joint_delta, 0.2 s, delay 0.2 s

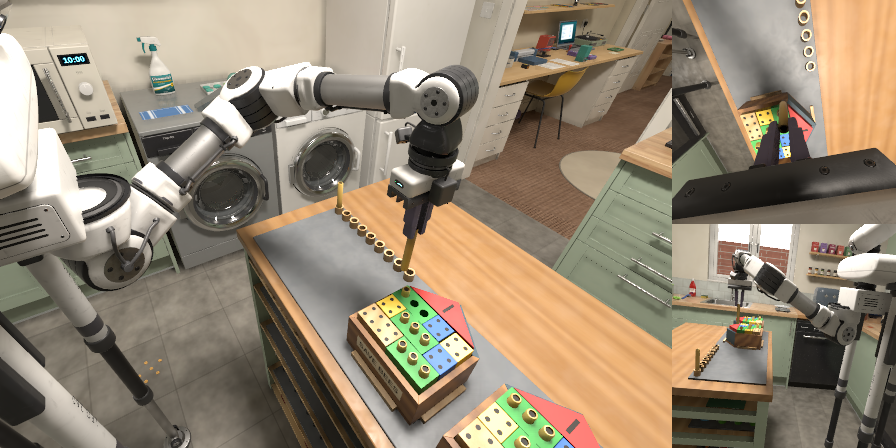R joints -21 117 79 87 62 100 19, 686 -245 238, 0 0 -100, 100 -1 0, 14. Torso joints 607. Base. Camera 316 -536 606, 45 63 -63, 83 -55 4

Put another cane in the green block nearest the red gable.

R578469499484535509443494 B500500500
